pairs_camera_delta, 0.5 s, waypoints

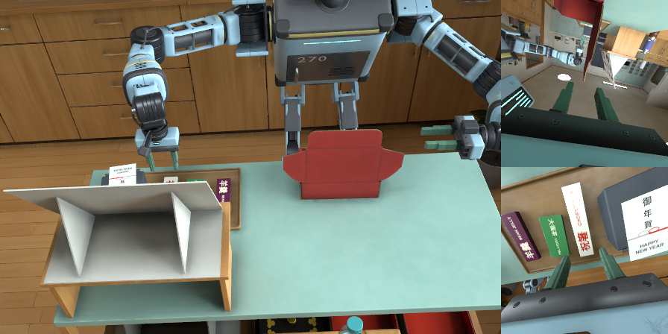R -242 -5 1523, 6 70 71, -100 5 3, 55. L 445 -73 1368, -100 2 5, -2 72 -69, 40. Base. Camera 1184, -6 -69 -72

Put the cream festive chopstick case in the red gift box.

R: position x=+5 y=+57 z=+66 rotation rx=+0.1 ry=+0.0 rz=+0.0 | L: position x=+0 y=+0 z=+0 | base forward=+0 left=+0 turn_left=+0.0
